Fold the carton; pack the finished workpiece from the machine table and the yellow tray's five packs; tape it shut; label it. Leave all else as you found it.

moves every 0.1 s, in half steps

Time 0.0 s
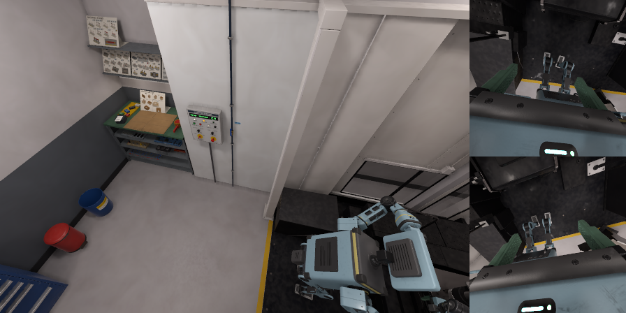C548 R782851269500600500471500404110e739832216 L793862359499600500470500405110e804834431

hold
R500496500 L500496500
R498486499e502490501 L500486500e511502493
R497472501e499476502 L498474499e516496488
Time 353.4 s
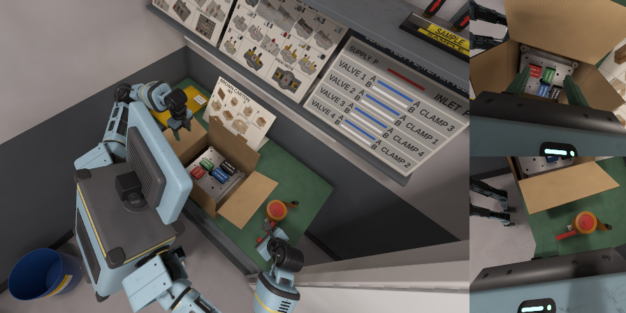C560 R549729293480584551573478565000e527715202 L463726402506599492561503579064e398705439

B494508455
B492510445
B492511445
B493510452
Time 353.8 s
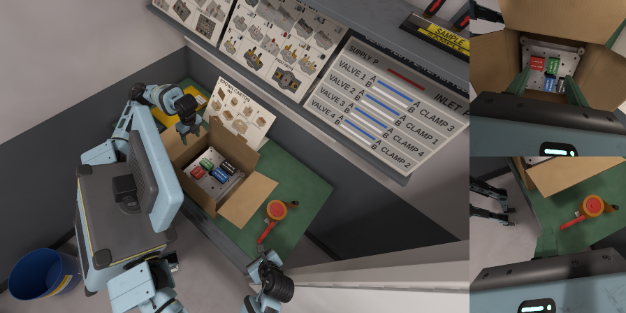C560 R543729276487584553581478554000e506715188 L472726396505599491571503570064e415705442

B495506468
B498503487
B498504494
B494511489
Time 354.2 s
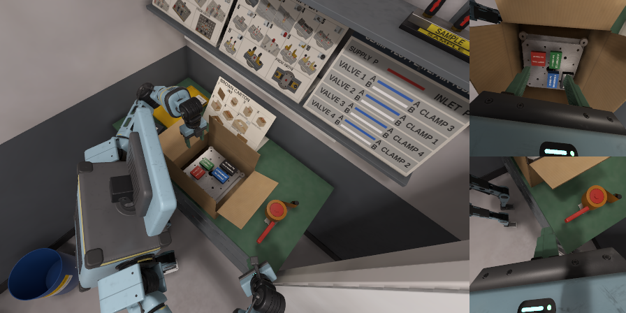C560 R538729267492584554585478548000e497715184 L477726392504599491577503564064e422705443

B489519479
B485526471
B483530466
B482533464
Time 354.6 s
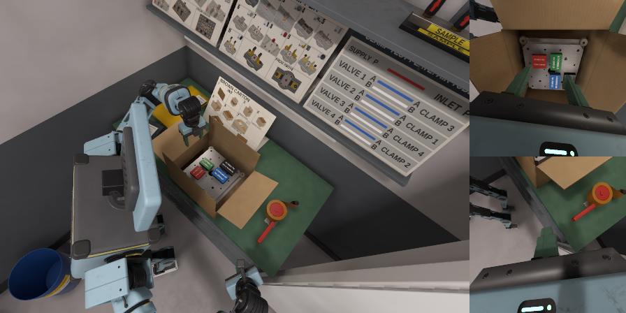C560 R525729264496584555589478540000e478715184 L475726394503599490582503558064e424705449

B482533464
B483531465
B485527469
B488522475
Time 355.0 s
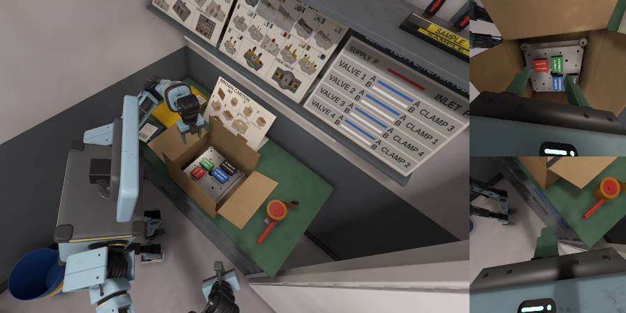C560 R511729263501584555592478532000e454715188 L473726396502599490587503550064e428705456

B491515483
B496507492
hold
hold
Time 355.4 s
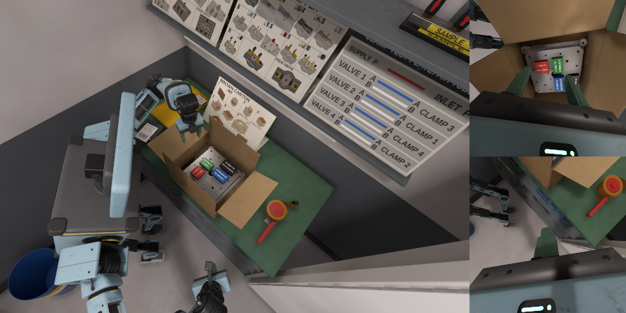C560 R504729262504584555593478528000e447715189 L472726397502599490589503546064e429705458

hold
hold
hold
hold
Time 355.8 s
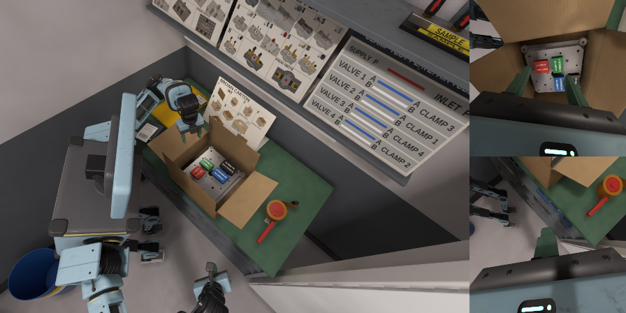C560 R505729262503584555593478528000e447715189 L472726397502599490589503546064e429705458

hold
hold
hold
L504502544501500494500e463498519
